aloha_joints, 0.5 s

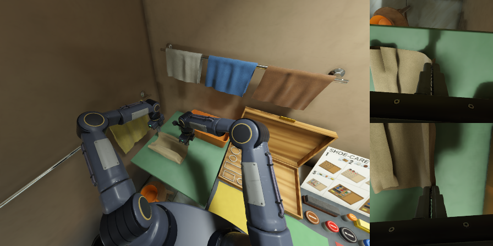R joints -28 68 17 66 -39 63 -17, 507 129 77, 5 0 -100, 96 -26 5, 2. L joints 40 54 47 75 -61 69 -89, 567 350 77, 5 -1 -100, 96 -26 5, 2. Torso joints 578. Base. Head 15 45. Camera 53 23 735, 68 18 -71, 26 -97 0
[0.705, 0.936, 0.819, 1.314, -1.060, 1.204, -1.545, 0.02, -0.483, 1.192, 0.294, 1.157, -0.673, 1.093, -0.293, 0.02, 0.578, 0.000, 0.000, 0.000, 0.260, 0.787]

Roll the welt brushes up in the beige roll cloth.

[0.956, 0.750, 0.929, 1.627, -1.040, 0.999, -1.524, 0.03, -0.635, 1.074, 0.238, 1.382, -0.738, 1.005, -0.064, 0.03, 0.580, 0.000, 0.000, 0.000, 0.263, 0.786]
